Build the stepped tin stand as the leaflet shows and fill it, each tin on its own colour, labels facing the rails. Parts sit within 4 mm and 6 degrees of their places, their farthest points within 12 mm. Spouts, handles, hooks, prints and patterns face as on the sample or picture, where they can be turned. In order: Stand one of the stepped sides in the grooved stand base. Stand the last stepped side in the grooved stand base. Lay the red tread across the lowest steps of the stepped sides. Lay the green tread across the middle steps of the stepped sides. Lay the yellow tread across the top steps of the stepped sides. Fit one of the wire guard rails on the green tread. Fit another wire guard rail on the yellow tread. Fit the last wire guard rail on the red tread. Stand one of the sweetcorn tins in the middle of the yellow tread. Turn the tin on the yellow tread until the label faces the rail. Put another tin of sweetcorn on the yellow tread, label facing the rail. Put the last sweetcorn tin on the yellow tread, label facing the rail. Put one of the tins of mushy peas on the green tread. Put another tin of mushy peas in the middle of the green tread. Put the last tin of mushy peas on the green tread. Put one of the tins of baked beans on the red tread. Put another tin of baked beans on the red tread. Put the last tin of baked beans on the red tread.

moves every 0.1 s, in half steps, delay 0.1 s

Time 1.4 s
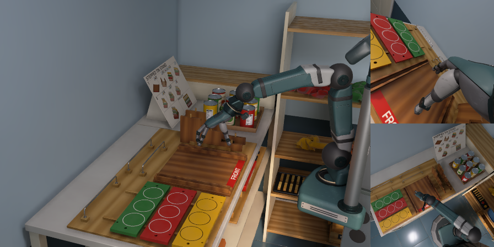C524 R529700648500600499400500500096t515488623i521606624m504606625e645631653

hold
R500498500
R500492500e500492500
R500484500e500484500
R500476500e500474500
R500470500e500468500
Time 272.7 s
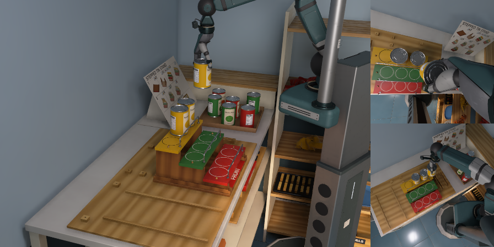C524 R520633689536580452453560564083t517534626i524631610m504634617e604559699

R442458411
R443460413499496502500
R443462413
R445472414499496502500
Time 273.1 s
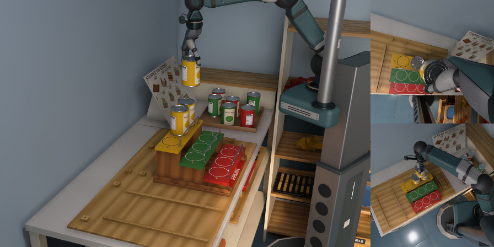C524 R508625670538580453451560563083t517534626i524631610m504634617e592568692

R444484416499496502500
R448504422
R453526431499498502500
R467548449499498502500
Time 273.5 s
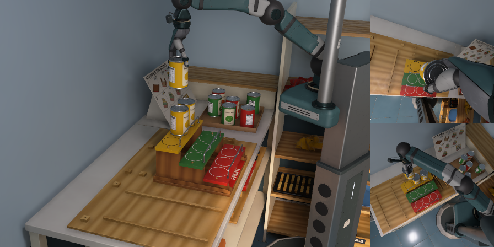C524 R496624653539580454449560562083t517534626i524631610m504634617e577586683

R480564470
R492572488
R499574497
R500574500
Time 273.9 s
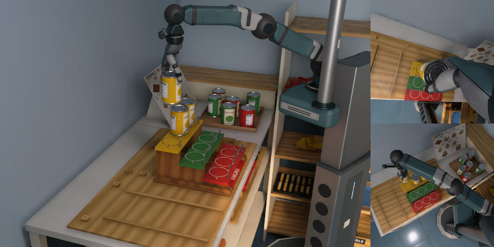C524 R492638647539580454449560561083t517534626i524631610m504634617e575589680

R500576500
R499574502
R501572503
R501566503
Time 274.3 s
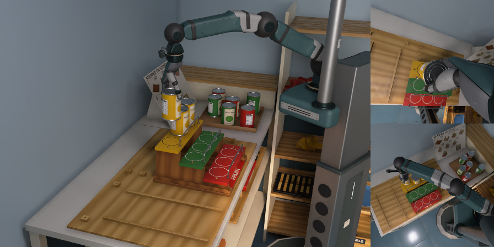C524 R492655647539580454449560561083t517534626i524631610m504634617e575590680

R502556501500500500500
R500532500
hold
R501496503
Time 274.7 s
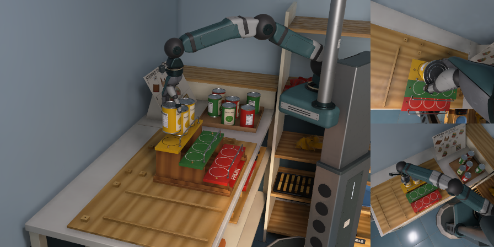C524 R492665647540580454449560561083t517534626i524631610m504634617e574591680

hold
hold
R501508498499502502500
R500520496
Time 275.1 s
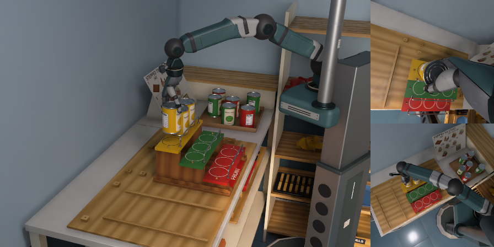C524 R492665647539580454449560561083t517534626i524631610m504634617e574591680

R501534498499502502500
R500540500
R502536501
R502528501
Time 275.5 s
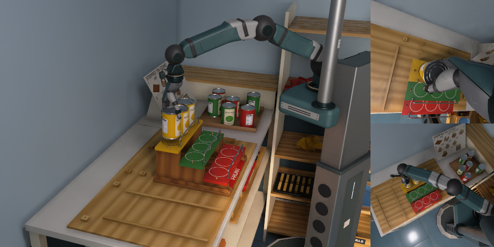C524 R492673647538580453449560562083t517534626i524631610m504634617e573593680

R499518502
R499512502
hold
R502500501
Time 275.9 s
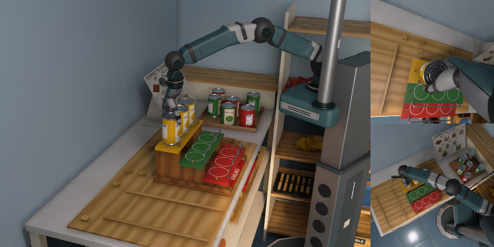C524 R492677647538580453449560562083t517534626i524631610m504634617e572594680

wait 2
Rt500481501i502507494m500510494
Rt505479500i502505495
Rt510471499i503505495m500509494
R502502501t506466496i502505495
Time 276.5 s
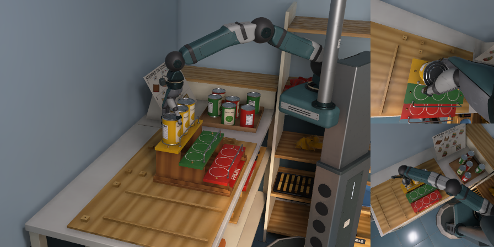C524 R492677647538580453449560562096t520518627i525635606m504643612e573594680

Rt499471495i501507493
R500500500t495481496i500504495
Rt496492498
Rt498498500
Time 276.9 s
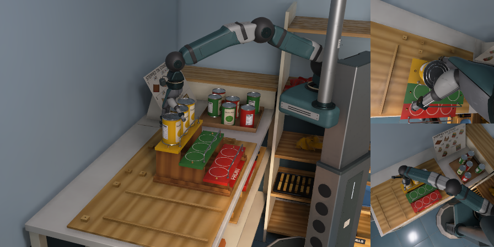C524 R492677647538580453449560562096t521486623i527641600m504645610e573594680

Rt500501501
hold
hold
R499472502
R499440502
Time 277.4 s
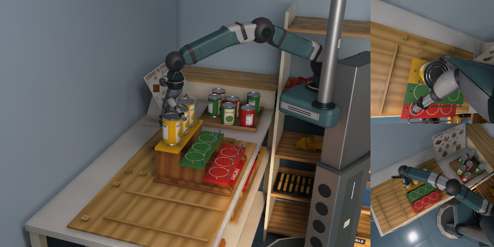C524 R492677647538580453449560562096t521487623i527641599m504645610e573594680

R499410502
R502396505
R513398521
R526412541
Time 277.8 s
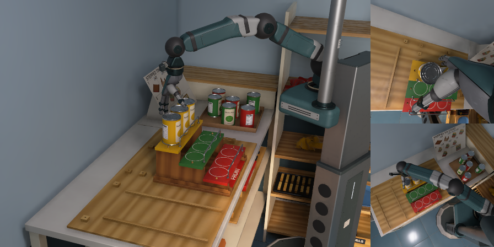C524 R492658647537580453449560562096t521487623i527641599m504645610e576587681

R540440566500502500500
R551472586
R557498593
R559514594501502498500
